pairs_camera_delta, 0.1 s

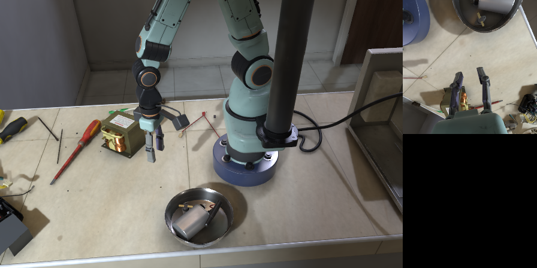R -105 37 824, 1 77 64, -37 60 -71, 32. Camera 676, -1 -77 -64

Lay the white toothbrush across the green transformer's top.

position x=-32 y=-39 z=+48 rotation rx=+0.1 ry=-6.0 rz=-5.0 grip=+1
